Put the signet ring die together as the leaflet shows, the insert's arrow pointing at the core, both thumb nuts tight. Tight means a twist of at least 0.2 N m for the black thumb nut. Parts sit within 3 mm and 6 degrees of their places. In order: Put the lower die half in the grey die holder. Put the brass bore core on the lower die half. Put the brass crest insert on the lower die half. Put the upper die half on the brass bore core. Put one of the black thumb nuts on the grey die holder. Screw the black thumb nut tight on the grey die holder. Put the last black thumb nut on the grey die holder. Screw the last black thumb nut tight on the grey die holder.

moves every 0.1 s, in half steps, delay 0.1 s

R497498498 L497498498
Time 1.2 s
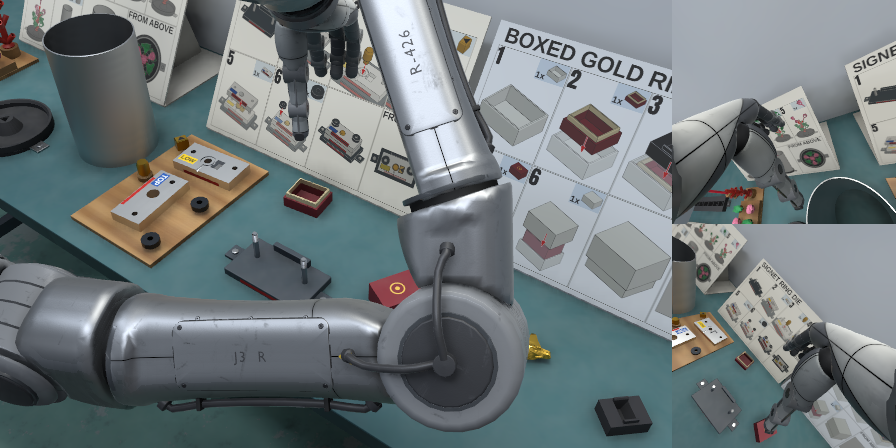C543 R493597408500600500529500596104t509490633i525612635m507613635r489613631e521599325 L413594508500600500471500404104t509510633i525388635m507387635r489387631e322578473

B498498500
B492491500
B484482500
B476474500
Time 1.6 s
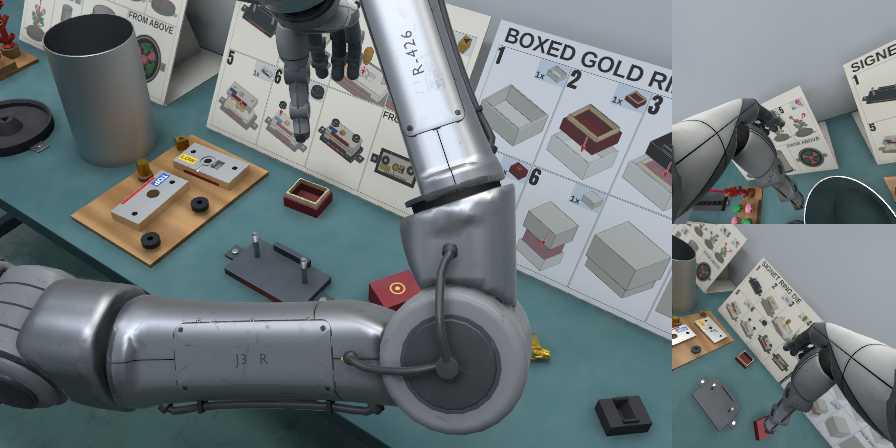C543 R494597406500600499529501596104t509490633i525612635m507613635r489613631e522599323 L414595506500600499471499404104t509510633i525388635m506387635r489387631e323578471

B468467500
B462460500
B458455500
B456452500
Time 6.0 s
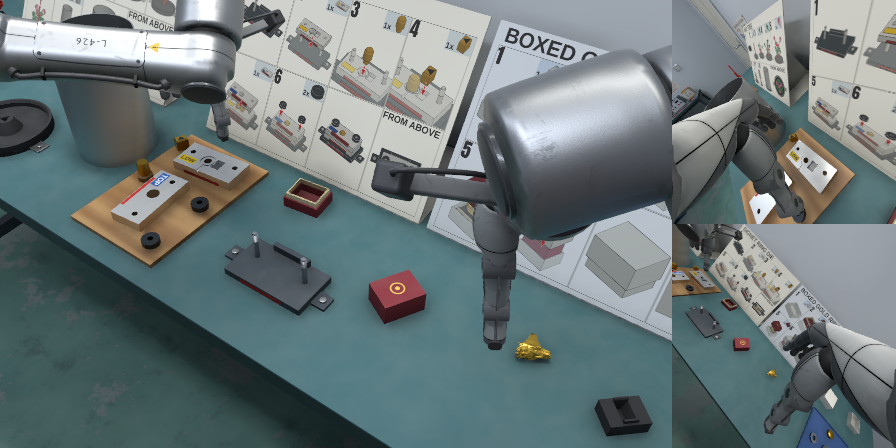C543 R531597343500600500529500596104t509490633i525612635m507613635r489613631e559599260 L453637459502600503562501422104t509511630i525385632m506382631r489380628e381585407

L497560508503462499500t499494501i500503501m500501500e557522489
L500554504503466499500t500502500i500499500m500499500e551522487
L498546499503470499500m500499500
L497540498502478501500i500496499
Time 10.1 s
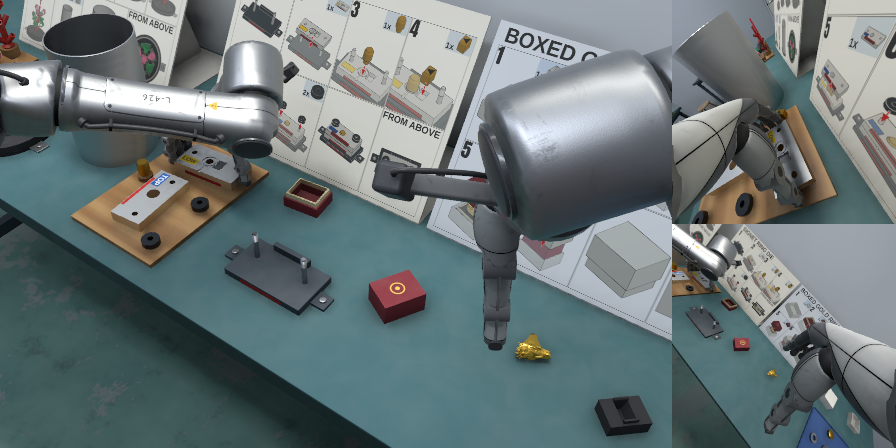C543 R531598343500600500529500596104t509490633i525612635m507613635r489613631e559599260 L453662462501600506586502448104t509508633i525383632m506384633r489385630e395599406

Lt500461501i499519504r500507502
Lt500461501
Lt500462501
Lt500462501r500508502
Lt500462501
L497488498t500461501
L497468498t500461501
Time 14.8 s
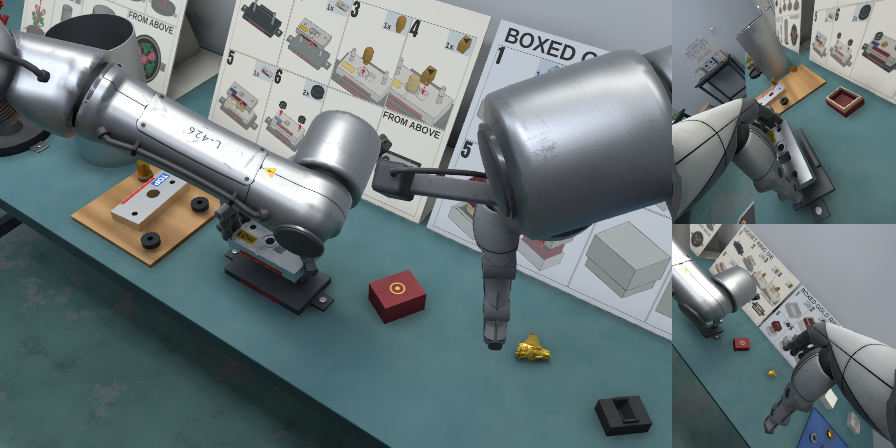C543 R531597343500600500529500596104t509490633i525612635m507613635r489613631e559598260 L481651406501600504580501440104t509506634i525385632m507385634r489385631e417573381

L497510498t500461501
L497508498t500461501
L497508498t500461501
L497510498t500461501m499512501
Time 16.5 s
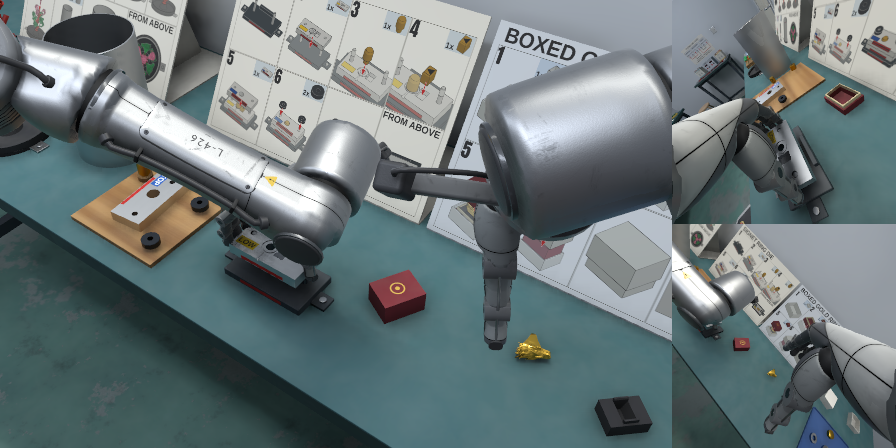C543 R531598343500600500529501596104t509490633i525612635m507613635r489613631e559598260 L481654406501600504580502440104t509506634i525385632m507385634r489385631e417574382

Lt500461501
Lt500461501
Lt500461501
Lt500461501
Lt500461501
Lt500461501
L497500498t500461501
L497502498t500461501
Lt500461501
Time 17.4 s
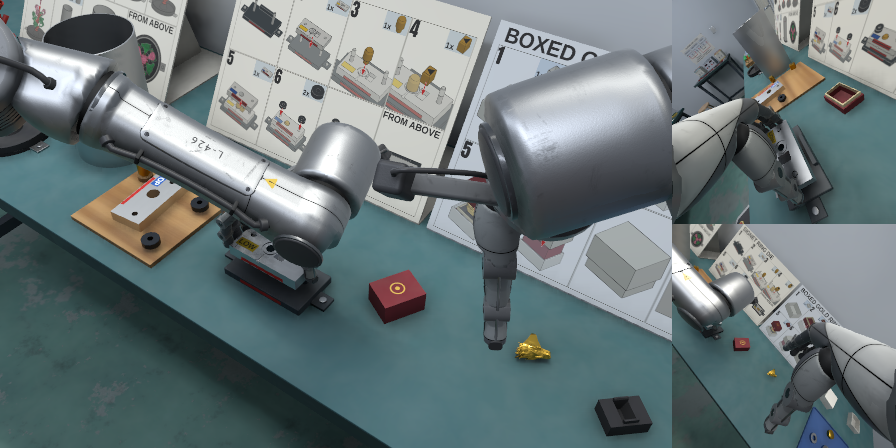C543 R531598343500600500529500596104t509490633i525612635m507613635r489613631e559598260 L481655406501600504580501440104t509506634i525385632m507385634r489385631e418575382

L495500497t500461501
L495500497t500461501
L497502498t500461501
L497502498t500461501
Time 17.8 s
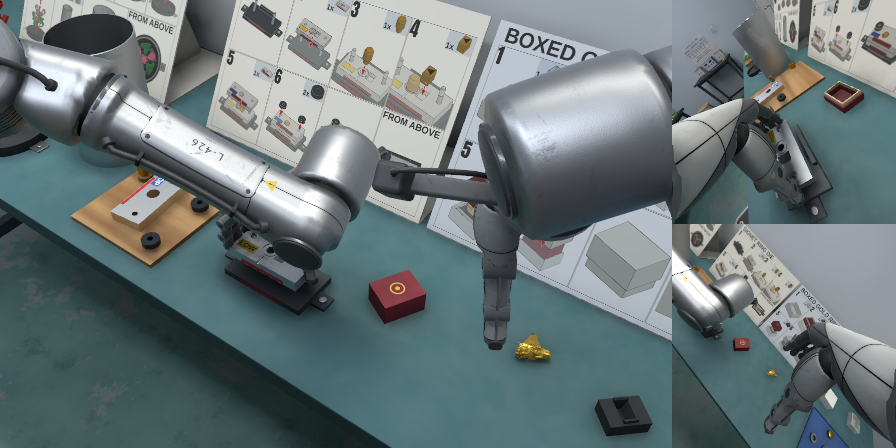C543 R531598343500600500529501596104t509490633i525612635m507613635r489613631e559598260 L481655406501600504580501440104t509506634i525385632m507385634r489385631e418575382

Lt500461501
L495500497t500461501
L495502497t500461501
Lt500461501
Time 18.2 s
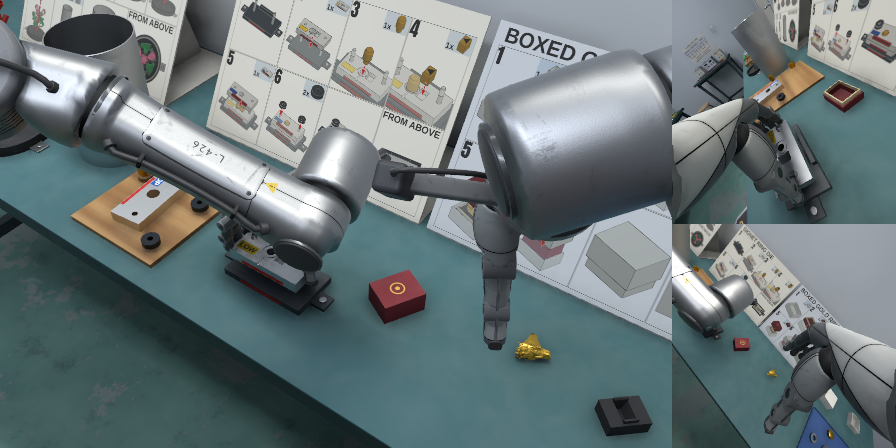C543 R531598343500600500529500596104t509490633i525612635m507613635r489613631e559598260 L481656406501600504580501440104t509506634i525385632m507385634r489385631e418576382

L497502498t500461501
Lt500461501
L495500497t500461501
L495500497t501461501
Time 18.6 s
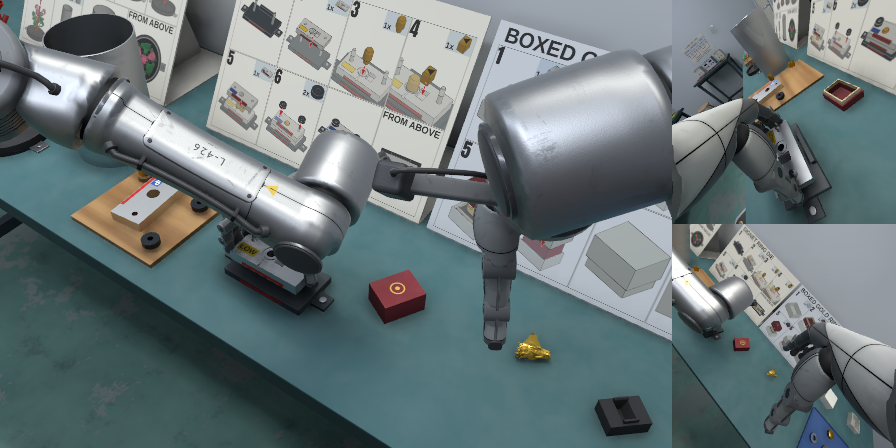C543 R531598343500600500529500596104t509490633i525612635m507613635r489613631e559598260 L481657406501600504580501440104t509506634i525385632m507385634r489385631e418576382

L497502498t501461501
Lt501461501
L495500497t501461501m499512501
L495500497t501461501
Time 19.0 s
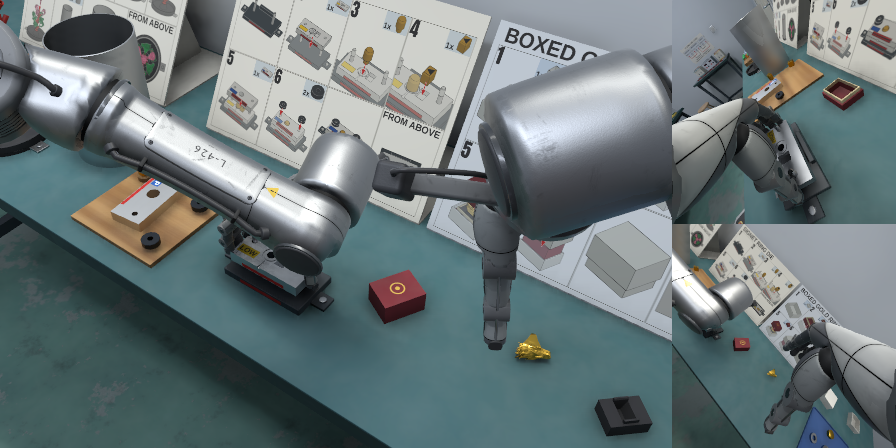C543 R531598343500600500529500596104t509490633i525612635m507613635r489613631e559598260 L481658406501600504580502440104t509506634i525385632m507385634r489385631e418576382

L495502497t501461501
L495504497t501461501
Lt501461501
Lt501461501
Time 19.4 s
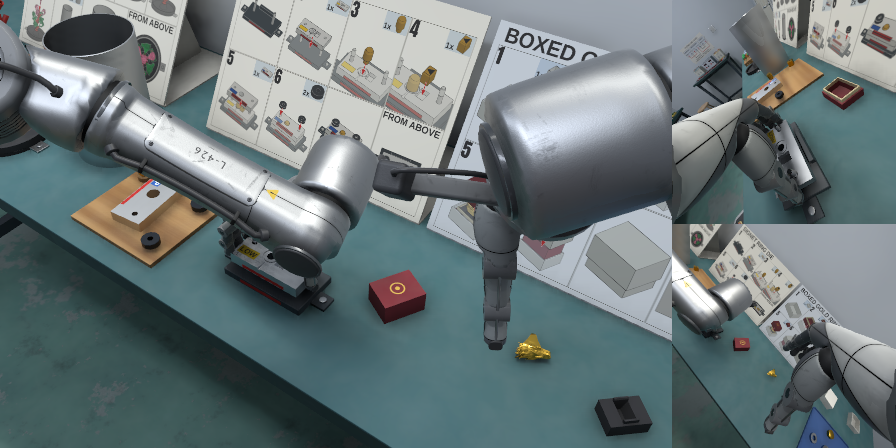C543 R531598343500600500529501596104t509490633i525612635m507613635r489613631e559598260 L481658406501600504580502440104t509506634i525385632m507385634r489385631e418577383

L497500498t501461501
L497502498t501461501
L495502497t501461501
L495500497t501461501
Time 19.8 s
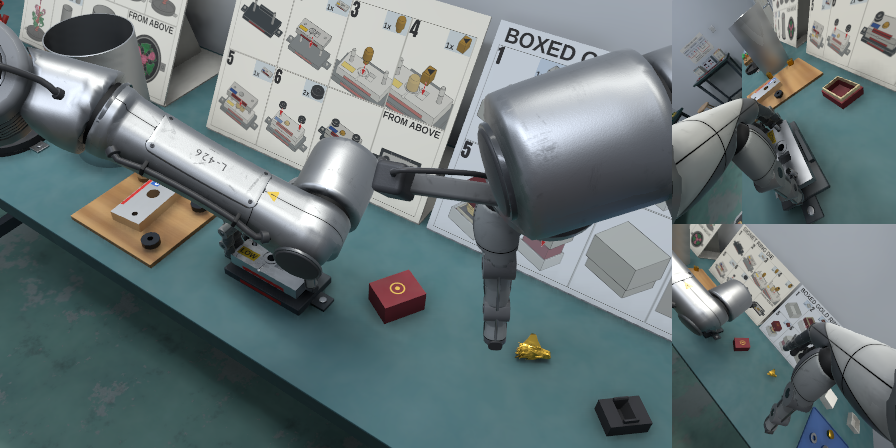C543 R531598343500600500529500596104t509490633i525612635m507613635r489613631e559598260 L481659406501600504580502440104t509506634i525385632m507385634r489385631e418577383

L495502497t501461501
Lt501461501
Lt501460501
L497500498t501460501
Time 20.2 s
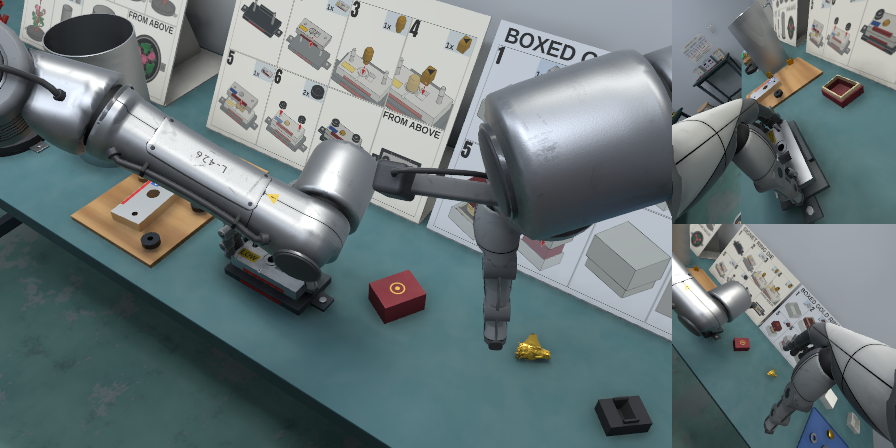C543 R531598343500600500529501596104t509490633i525612635m507613635r489613631e559598260 L481660406501600504580502440104t509506634i525385632m507385634r489385631e418578383

L497502498t501460501
L495502497t501460501
L495500497t501460501
L495500497t501460501
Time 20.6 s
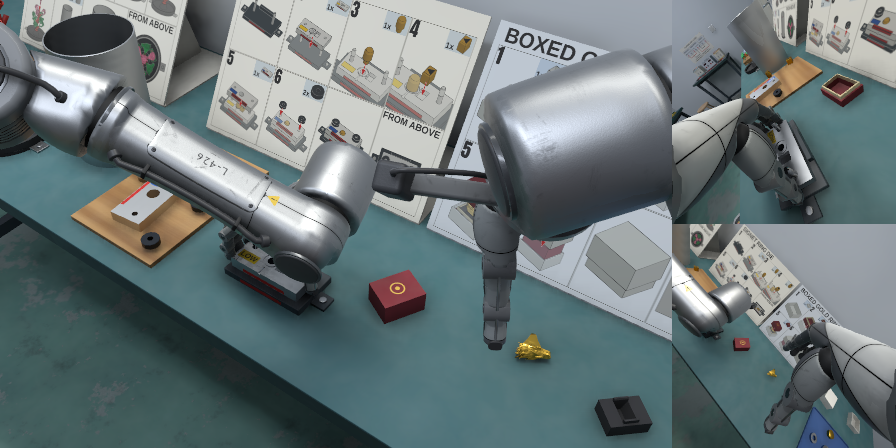C543 R531598343500600500529500596104t509490633i525612635m507613635r489613631e559598260 L481660406501600504580502440104t509506634i525385632m507385634r489385631e419578383

L495502497t501460501
Lt501460501
L497500498t501460501
L497502498t501460501
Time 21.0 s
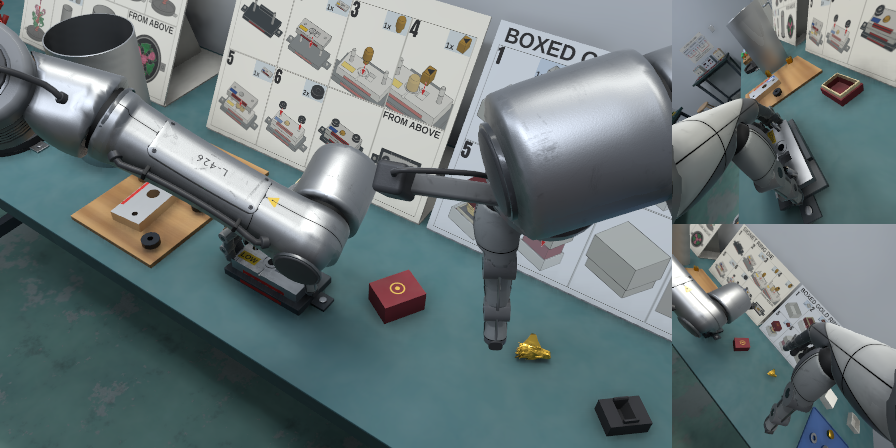C543 R531598343500600500529500596104t509490633i525612635m507613635r489613631e559598260 L481661406501600504580502440104t509506634i525385632m507385634r489385631e419578383

Lt501460501
Lt501460501
Lt501460501
L497504498t501460501
Lt501460501
L498504499t501460501
L498502499t501460501
Lt501460501
L497500498t501460501
L498498496t501460501
